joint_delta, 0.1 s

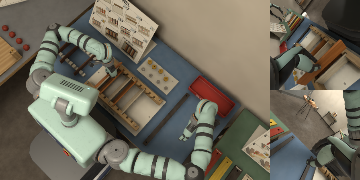R joints 91 89 -86 100 -120 149 -30, 363 -401 1048, 0 0 -100, -100 0 0, 35, tips 13 15 104, 18 63 105, 3 63 106. L joints 65 53 -51 126 116 -100 23, 354 104 977, 0 30 -95, 0 95 30, 0, tips 13 -31 105, 13 -47 106, 5 -36 56. Torso joints 260. Base. Camera 6 -306 2305, 27 18 -95, 67 -74 5

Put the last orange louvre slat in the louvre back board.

R500501500500501500500501t500500500m500500500 L581400431449479484580500t501493498i501508497m500499499 B500500500
